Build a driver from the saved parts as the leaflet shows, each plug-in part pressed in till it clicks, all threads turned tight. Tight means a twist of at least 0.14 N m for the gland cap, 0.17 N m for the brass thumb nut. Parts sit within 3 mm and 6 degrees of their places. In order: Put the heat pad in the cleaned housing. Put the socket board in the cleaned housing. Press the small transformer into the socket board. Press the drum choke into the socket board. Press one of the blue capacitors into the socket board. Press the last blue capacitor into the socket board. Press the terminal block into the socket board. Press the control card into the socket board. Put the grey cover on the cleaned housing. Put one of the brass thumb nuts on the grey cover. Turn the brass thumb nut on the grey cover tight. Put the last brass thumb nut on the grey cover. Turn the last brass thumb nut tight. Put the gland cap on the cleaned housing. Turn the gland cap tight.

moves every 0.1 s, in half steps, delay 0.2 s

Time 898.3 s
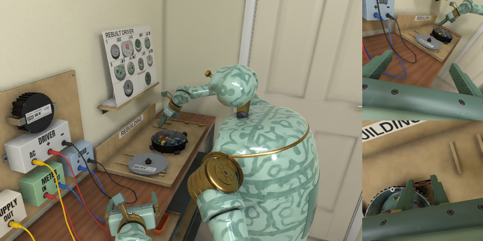C523 R479642574449584521539500592031e576587571 L466627410486518597598490516110e535638325

R559512441490498476500
R547538445489494475500e496490499
R528544463490494479500e484494499
R513534482493496484500e484504501
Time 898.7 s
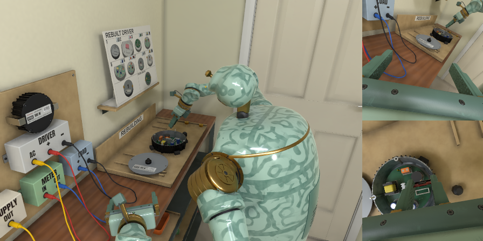C523 R493641563460590517539500592031e585585571 L466627410486518597598490516110e535638325

R504520493e486502500
Re494502500
hold
hold
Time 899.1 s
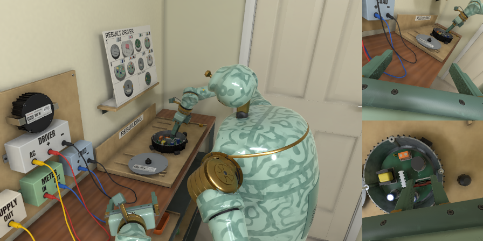C523 R496647559468594513537500593031e583585571 L465627411486518597598490516110e536638325

hold
hold
R501514499499500499500
R501530499499502496500
R503532500
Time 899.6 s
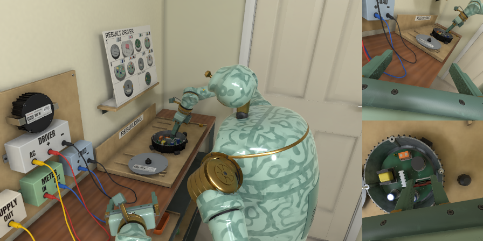C523 R496647559468594513537500593031e582585571 L466627410486518597598490516110e535638325

R501528499
R501526499
R500524500
R501524501
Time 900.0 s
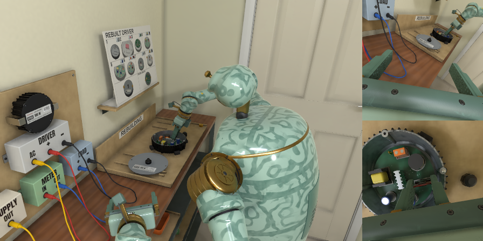C523 R496653559470594512538500593031e581587572 L465627410486518597598490516110e535638325

R501528501
hold
hold
R501518501
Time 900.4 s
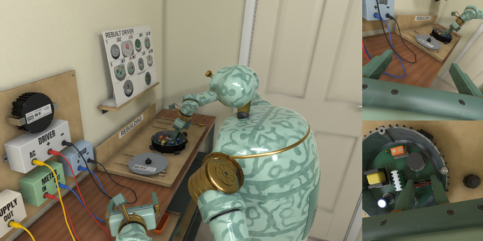C523 R496656559468594513538500593031e581589572 L466627410486518597598490516110e535638325

R501508501
R501496501
R500488500
R501486499500500500500
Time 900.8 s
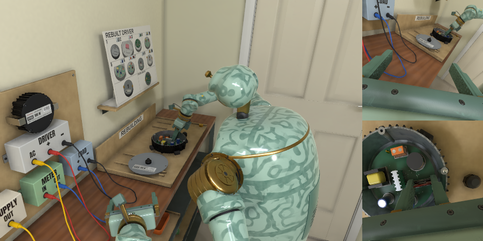C523 R496656559468594513537500593031e581589572 L466627410486518597598490516110e535638325

hold
hold
hold
R500504500
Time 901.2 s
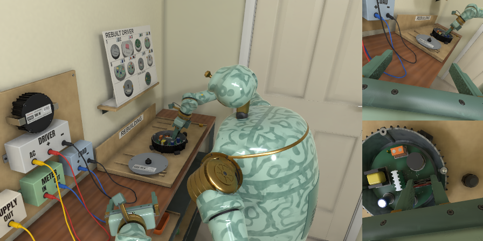C523 R496654559470594513537500593031e581588572 L465627410486518597598490516110e535638325

R500510500499500501510
R500508500499500501507
R501504499500500500500
hold
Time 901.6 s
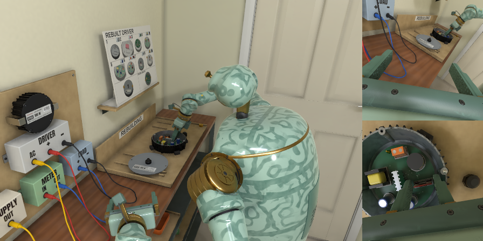C523 R496656559469594512537500593039e581588572 L466627410486518597598490516110e535638325

hold
hold
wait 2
R500484500
R500466497e503480497
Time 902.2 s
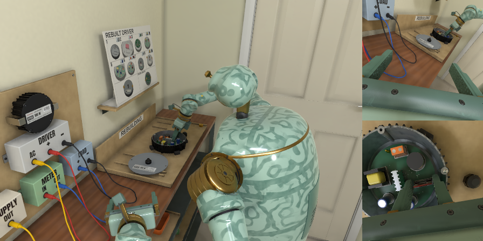C523 R496656559469594512537500593038e581589572 L466627410486518597598490516110e535638325

R490456476500506503500
R479454451501514504506
R469458429504520507500
R462466419506524508500
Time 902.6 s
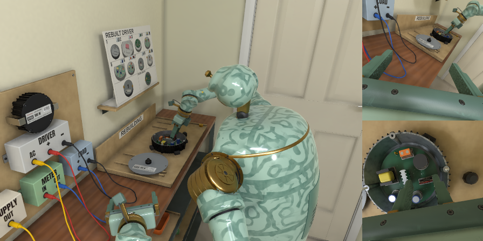C523 R495649555468594514540500591038e580585571 L466627411486518597598490516110e535638325

R458474415506528508500
R455484415506530511500
R453496414507532513500e391470453
R452504415507534510500e384476441
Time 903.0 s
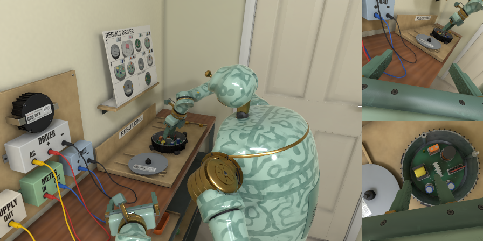C523 R488643540467592522555499584044e565579568 L466627410486518597598490516110e535638325

R450510417508534508500
R450518419510534510500
R455520424510530510500
R462520431508526506500
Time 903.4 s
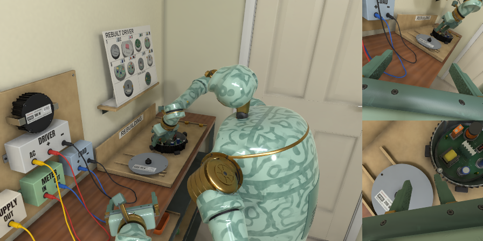C523 R477643522468587537574499567044e540575555 L465627410486518597598490516110e535638325

R472518449507518504500
R482514467503512503500
R492506486
hold
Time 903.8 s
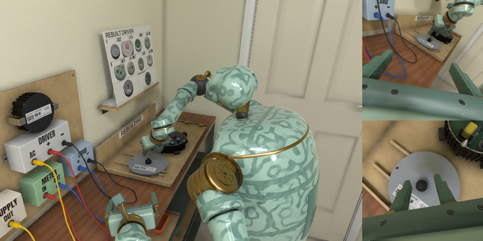C523 R468648506472582549586499550044e522577537 L465627410486518597598490516110e535638325

hold
R500508503
R497518506
R497528506
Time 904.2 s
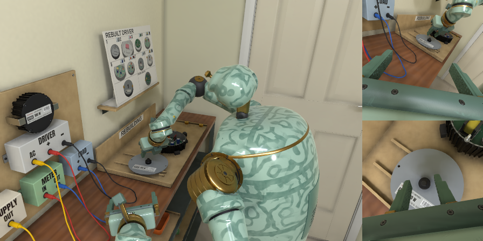C523 R468649505472582550587500549044e520577535 L466627410486518597598490516110e535638325

R499532504
R500528500
R501522499
R501512499
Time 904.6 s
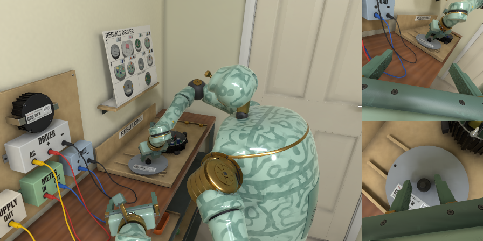C523 R467655507473582549587500549044e519581535 L465627410486518597598490516110e535638325

hold
hold
R501498501501500499471
hold
hold
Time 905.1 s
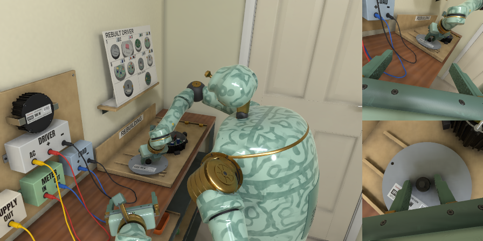C523 R467657506472582549587500549044e519583535 L465627410486518597598490516110e535638325

hold
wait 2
R501482499499496501500
R503462500499488501500
R508440506501470501500
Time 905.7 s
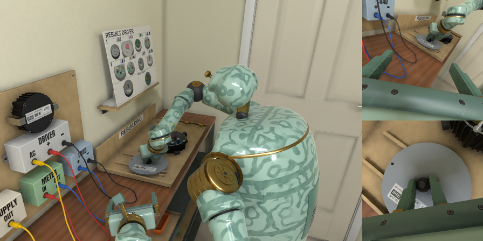C523 R467657507473582550587499549027e518583535 L465627410486518597598490516110e535638325

R516426513503454500500
R527430524500444500500
R538444535500440500500
R545462545501440501500
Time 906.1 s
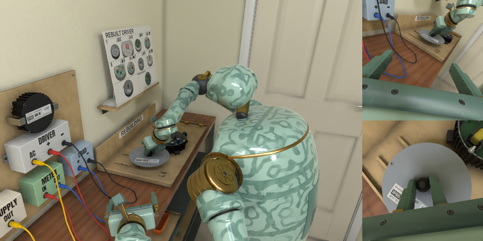C523 R469646508462582543574499567027e526575542 L465627410486518597598490516110e535638325

R548476551503440500500
R550488552501440499500
R550494552500440500500e637530558
R551502554500440500500
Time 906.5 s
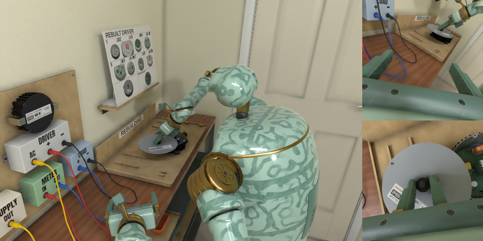C523 R476637515448582524542500591027e550574560 L465627410486518597598490516110e535638325

R552504555501440499500
R554512557501442499500
R550516555500446500500
R542516542501460501500
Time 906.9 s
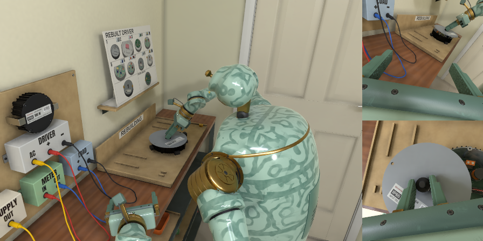C523 R487637527443582498497500600027e579582571 L466627410486518597598490516110e536637325

R530512527501474501500
R516508513501486499500
hold
hold
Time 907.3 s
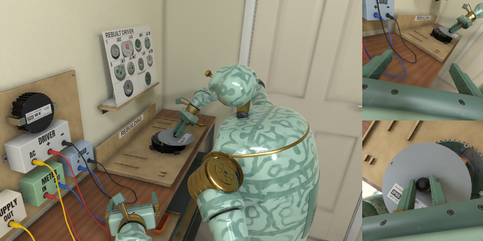C523 R497640537446581479464500593027e596589571 L466627411486518597598490516110e536637325

hold
R490498510
R480500523
R472502531
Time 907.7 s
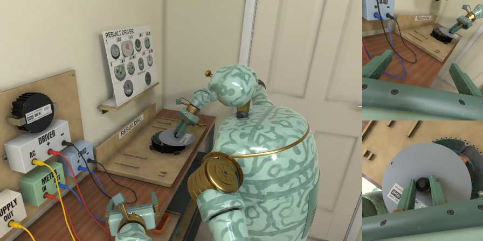C523 R498641538448582477460500592027e596589571 L465627410486518597598490516110e536637325

R467502538
R467506538
R472510534e473494501
R483516520500500500500
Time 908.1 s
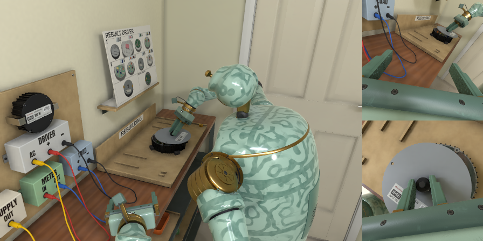C523 R493642544448582477460500591027e591589572 L465627411486518597598490516110e536637325

R494518506
R503520500
R503516500
R501508499
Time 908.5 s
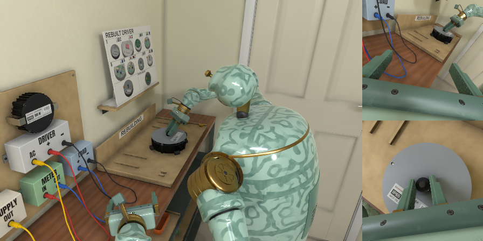C523 R487645549448582477460500591027e587589572 L465627410486518597598490516110e536637325

hold
hold
hold
R500500500500500500510
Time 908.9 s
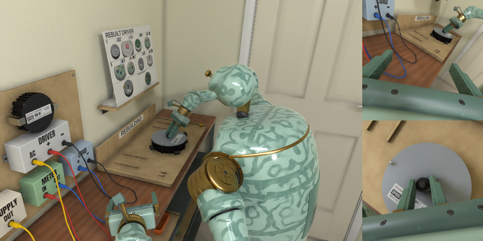C523 R488648549448582477460500591027e587590572 L466627410486518597598490516110e536637325

R500500500500500500507
hold
hold
hold
hold
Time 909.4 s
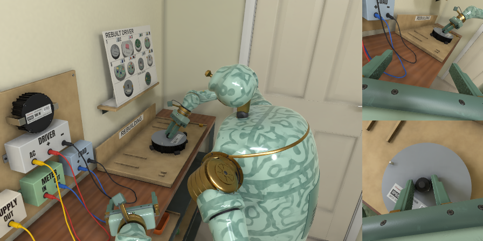C523 R488648549448582477460500591034e587590572 L466627410486518597598490516110e536637325

R501484499
R506468503
R521462518501494496500
R538464538504486490507
R554478559508478486500
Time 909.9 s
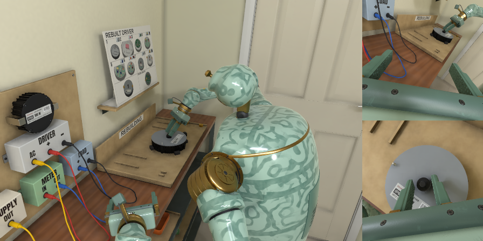C523 R488644550448582476459500591034e588589572 L465627410486518597598490516110e536637325

R562494571510474482500
R568506576513470479500
R568514579516468479500
R567522581518466479500e499488499
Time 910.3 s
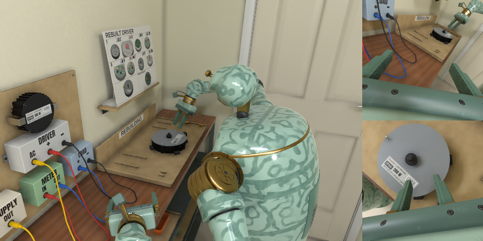C523 R500640563462589474444500583041e593588571 L466627410486518597598490516110e536637325

R565526579518464479500e494486500
R565528579520464480500e493492501
R562530582523464480500e494502500
R564530583524464482500e500506500
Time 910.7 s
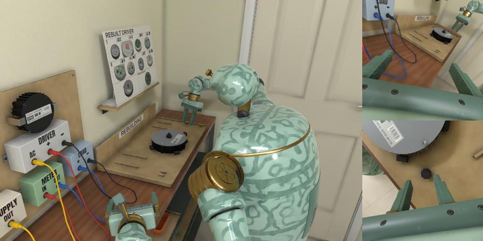C523 R514645581481596478425500566041e593586571 L466627410486518597598490516110e536637325

R564530581524466484500
R559526576521470487500
R554522571518474490500e510512499
R541516555514482494500e511516500
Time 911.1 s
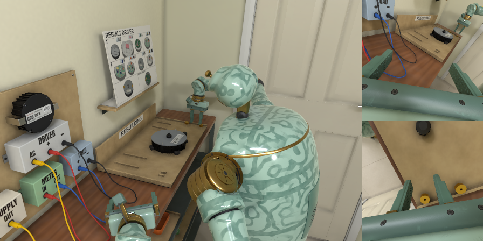C523 R527651598495600492410500544041e594587571 L466627410486518597598490516110e536638325

R527510535510488496500
R514506517
hold
hold
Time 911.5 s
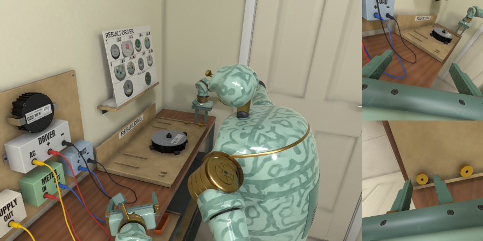C523 R534654608500600500406500533041e596589571 L466627410486518597598490516110e536637325

hold
R500512500
R501524501500498500500
R501528501
R500526500
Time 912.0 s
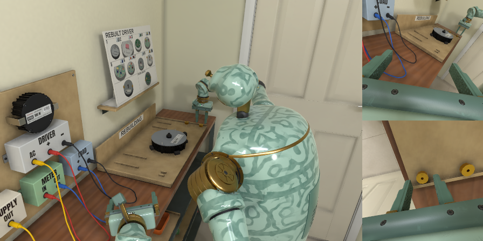C523 R534655609500600500406500533041e596590571 L466627410486518597598490516110e536637325

R501516499
hold
hold
R500498500500500500471
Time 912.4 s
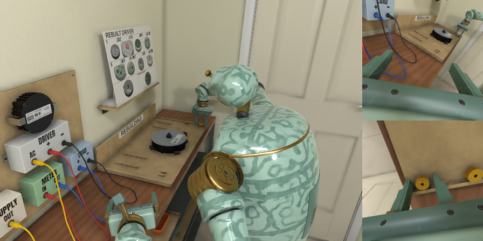C523 R535661609500600500405500532041e595592571 L465627410486518597598490516110e536637325

hold
hold
R501500499
hold
